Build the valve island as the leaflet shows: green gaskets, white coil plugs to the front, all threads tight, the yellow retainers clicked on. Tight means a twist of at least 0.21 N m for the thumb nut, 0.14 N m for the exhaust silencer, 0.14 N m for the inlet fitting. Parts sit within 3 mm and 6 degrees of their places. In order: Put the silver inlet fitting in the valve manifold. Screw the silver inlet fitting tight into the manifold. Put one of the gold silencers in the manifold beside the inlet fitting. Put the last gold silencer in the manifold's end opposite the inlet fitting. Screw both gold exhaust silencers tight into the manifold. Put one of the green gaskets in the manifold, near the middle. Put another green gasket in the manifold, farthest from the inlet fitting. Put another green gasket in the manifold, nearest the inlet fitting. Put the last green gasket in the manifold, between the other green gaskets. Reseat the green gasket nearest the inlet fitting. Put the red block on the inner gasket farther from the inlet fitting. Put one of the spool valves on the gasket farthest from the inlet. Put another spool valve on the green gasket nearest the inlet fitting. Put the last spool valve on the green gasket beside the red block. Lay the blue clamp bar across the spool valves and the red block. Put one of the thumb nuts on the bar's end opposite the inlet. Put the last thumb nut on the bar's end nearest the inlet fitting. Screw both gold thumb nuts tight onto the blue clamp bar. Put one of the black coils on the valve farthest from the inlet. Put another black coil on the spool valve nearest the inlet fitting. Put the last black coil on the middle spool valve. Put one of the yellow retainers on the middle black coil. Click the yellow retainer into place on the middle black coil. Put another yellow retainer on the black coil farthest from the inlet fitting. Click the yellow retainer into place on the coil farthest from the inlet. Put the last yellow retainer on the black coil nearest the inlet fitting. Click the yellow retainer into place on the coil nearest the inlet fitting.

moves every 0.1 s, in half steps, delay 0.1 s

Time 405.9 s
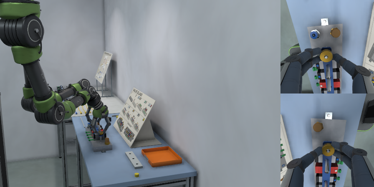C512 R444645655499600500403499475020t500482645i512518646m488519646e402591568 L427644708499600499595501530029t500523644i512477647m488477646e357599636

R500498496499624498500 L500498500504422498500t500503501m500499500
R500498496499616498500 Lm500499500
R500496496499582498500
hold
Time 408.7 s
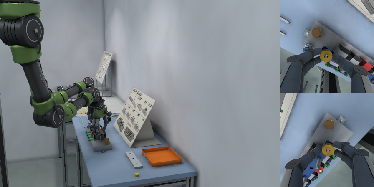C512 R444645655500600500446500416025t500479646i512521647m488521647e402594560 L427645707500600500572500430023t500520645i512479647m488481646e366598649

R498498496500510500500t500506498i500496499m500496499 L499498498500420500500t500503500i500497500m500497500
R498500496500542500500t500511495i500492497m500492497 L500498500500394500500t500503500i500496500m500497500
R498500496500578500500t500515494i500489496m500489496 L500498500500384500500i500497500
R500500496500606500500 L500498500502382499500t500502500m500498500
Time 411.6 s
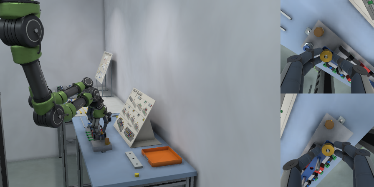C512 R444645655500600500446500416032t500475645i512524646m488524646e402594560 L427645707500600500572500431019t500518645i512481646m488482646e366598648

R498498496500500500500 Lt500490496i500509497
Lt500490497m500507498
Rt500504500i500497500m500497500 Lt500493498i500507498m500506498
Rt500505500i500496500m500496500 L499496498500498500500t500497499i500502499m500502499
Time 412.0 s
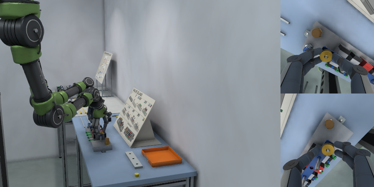C512 R444645655500600500446500416032t500474646i512524646m488524646e402594560 L427645707500600500571500429020t500518645i512480646m488482646e366598649

R499498498500502500500t500505500i500496500 L499496498500490500500t500501500i500499500m500499500
Rt500505500i500496500m500496500 L499498498500458500500t500502500i500498500m500498500
R501498497500508500500t500503499i500499500m500499500 L500498500501420502500t500503500i500497500m500497500
R500498496500540500500t500511496i500492498m500492498 L499498498500394500500t500504500i500496500m500496500
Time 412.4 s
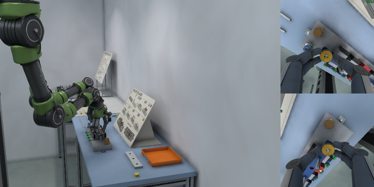C512 R444645655500600500445500417024t500480646i512521647m488520646e402594560 L427645707499600500584500446025t500521645i512478646m488479646e364598646

R500500496500578500500t500519492i500485495m500486495 L500498500502384499500i500497500m500497500
R500500496500608500500t500519491i500485494m500485494 L500498500502384499500t500503500i500499500
R500498496499620498500t500519492i500486495m500486495 L498498501502382499500m500499500
R499498494499624498500t500517493i500487496m500487496 L497498499502382499500t500502500m500499500
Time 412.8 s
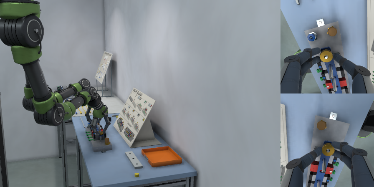C512 R444645655499600500410499457020t500481644i512518646m488518646e401592565 L428645708499600499599501513031t500524645i512476647m488476646e358599638

R499498494499624498500i500488496 L497498499504388498500
R499498494499624498500 L500496500504422498500i500499500
R499498494499616498500
R500498496499582498500t500516494m500487496
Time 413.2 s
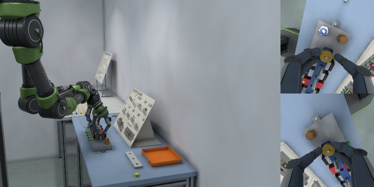C512 R444645655500600500404500529020t500481644i512519646m488519646e403586576 L428644708500600500580500560033t500525645i512475647m488476646e355599634

hold
Rt500515494
hold
hold
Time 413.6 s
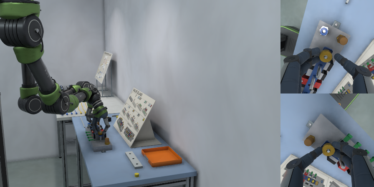C512 R444645654500600500411500546020t500482644i512519646m488519646e404585579 L427644708500600500580500561033t500525645i512475647m488476646e355599634

R498498496500498500500t500511496i500491497m500490497 L498500496t500497500i500504500m500503500
R499498498500490500500t500504499i500497499m500497499 Lt500496500i500505500m500504500
R499498498500456500500t500499500i500501500m500501500 L498500496500502500500t500496500i500505500m500504500
R499498498500418500500t500498500i500502500m500502500 L500498496500508500500t500496500i500505500m500504500
R499498498500390500500t500497500i500503500m500503500 L500498496500540500500t500498499i500502499m500502499
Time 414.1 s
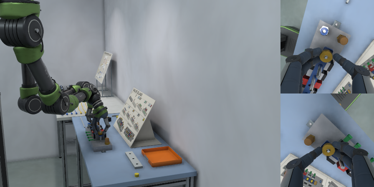C512 R444645655500600500406500534023t500480645i512521646m488520646e403587576 L427645708500600500580500560026t500522645i512479647m488478646e355599634

R498498501500380500500t500497500m500503500 L500498496500576500500t500491496i500507497m500508497
R498498501502378499500m500503500 L500498496500604500500t500487495i500510496m500510497
R498498501502378499500 L500498496500616500500t500486495i500510497
R498498501504378498500t500498500i500501500 L500496496499620498500t500485494i500511496m500511496
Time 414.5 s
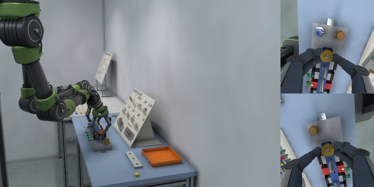C512 R444645655499600499407499464029t500477645i512523646m488523646e401592566 L427645707499600500598501520021t500519644i512482645m488481645e358599637

R498496501504384500500i500501500 L500496496499620498500t500485494i500512496
R500496500504418500500t500498500i500501500 L498496496499620498500t500484494i500513496m500513496
Ri500501500m500501500 L498496496499612498500t500485494m500512496
L498496496500580500500t500483493i500515495m500514495
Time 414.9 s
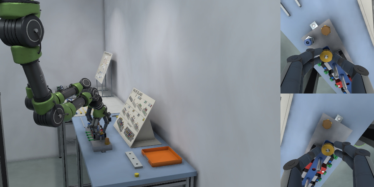C512 R444645655500600500444500417032t500475645i512524646m488524646e402593560 L427645707500600501587501450020t500518644i512482646m488481645e364598646

Lm500515495
L499496498498512501500t500481492i500516494m500516494
Lt500482492
Lt500487495i500512496m500511496
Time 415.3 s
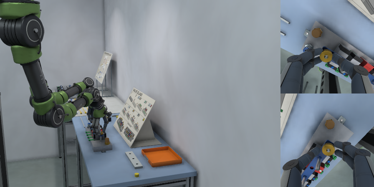C512 R444645655500600500446500416033t500475645i512524646m488525646e402594560 L427645707500600500570500429019t500518644i512482646m488482646e366598649

Lt500492497i500508498m500507498
L501496497502498499500t500497499i500503499m500503499
Rt500499500 L501496497502490499500t500501500i500499500m500499500
L501498497500458500500t500502500i500498500m500498500
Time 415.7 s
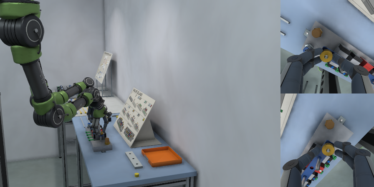C512 R444645655500600500446500416033t500475645i512524646m488525646e402594560 L427645707500600500572500430022t500519644i512481646m488480646e366598648

L499498498500420500500t500503500i500497500m500498500
L499498498500394500500
L499498498502384499500
L497498499502382499500
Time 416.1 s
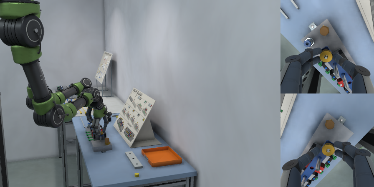C512 R444645655500600500446500416034t500474645i512524646m488525646e402594560 L428645707499600500597501477027t500522644i512478646m488478646e361599641

L497498499502382499500t500501500i500499500m500499500
L498498501502382499500t500503501i500498500m500498500
L498498501502388499500
L500498500504422498500t500503501
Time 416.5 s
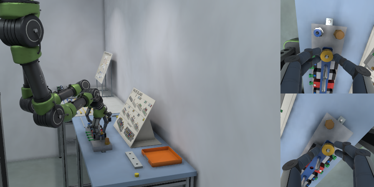C512 R444645655500600500446500416034t500474645i512524646m488525646e402594560 L427645708499600499589501546030t500524645i512476646m488477646e356599635

Lm500499501
L501498497502488499500
hold
hold
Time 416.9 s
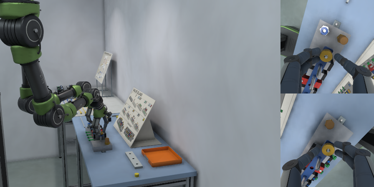C512 R444645655500600500446500416034t500474645i512524646m488525646e402594560 L428645708500600500579500561033t500525645i512476646m488475647e355599634

Lt500497501i500503501m500505500
L497498499500502500500t500496500i500504500m500506499
Lt500495500i500504500
L499498498500510500500t500499500i500501500m500501500
L498498496500540500500t500494498i500504499m500505499
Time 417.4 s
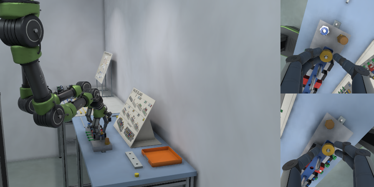C512 R444645655500600500446500416034t500474645i512524646m488525646e402594560 L427645708500600500580500560025t500521645i512479646m488479647e355599634

L500498496500576500500t500487495i500510497m500511497
L498498496500604500500t500486494i500511496m500511496
L500498496500616500500t500486495i500511497m500511497
L500498496500620500500t500486495
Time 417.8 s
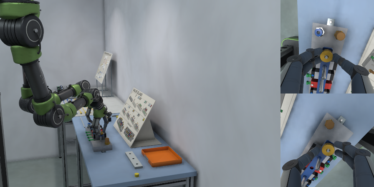C512 R444645655500600500446500416034t500474645i512524646m488525646e402594560 L427645707499600500598501520020t500519644i512481646m488482646e358599637

L500498496499620498500t500485494i500512496m500512496
L498498496499620498500t500484493i500514495m500513495
L498498496499614498500t500484494
L498496496499580498500t500485494i500513495
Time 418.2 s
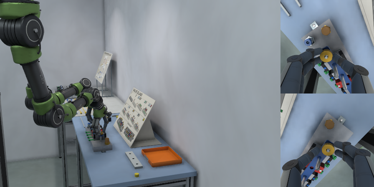C512 R444645655500600500446500416034t500474645i512524646m488525646e402594560 L427645707500600501587501450020t500519644i512481646m488483646e364598646

Lm500512496
L499496498498512501500
hold
Lt500488496i500511497m500510497
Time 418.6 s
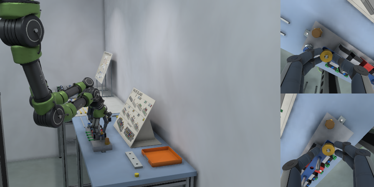C512 R444645655500600500446500416034t500474645i512524646m488525646e402594560 L427645707500600500570500429020t500519644i512481646m488483646e366598649

Lt500493498i500507498m500506498
L501498497500498500500t500498499i500502499m500502499
L501498497500490500500t500501500i500499500m500499500
L499498498502458499500t500502500i500498500m500498500
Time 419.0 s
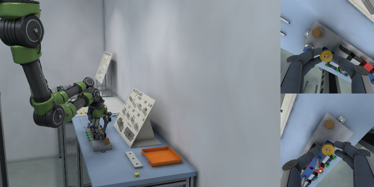C512 R444645655500600500446500416034t500474645i512524646m488525646e402594560 L427645707499600500572500430023t500520644i512480646m488481646e366598649

L499498498502420499500t500503500i500497500m500498500
L499498498500394500500m500498500
L499498498500384500500
L498498501502382499500
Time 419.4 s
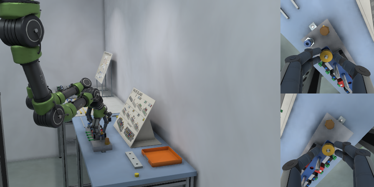C512 R444645655500600500446500416034t500474645i512524646m488525646e402594560 L428645707499600499597501477028t500523644i512477646m488478647e361599642

L498498501502382499500t500501500i500499500m500498500
L498498501502382499500t500502501m500497500
L500498500502390499500t500502501i500499500
L500498500504422498500t500502501
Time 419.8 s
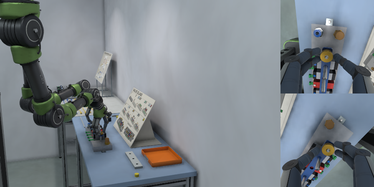C512 R444645655500600500446500416034t500474645i512524646m488525646e402594560 L427645708499600499589501546031t500524645i512476646m488476647e356599635

hold
Lt500501500
hold
hold
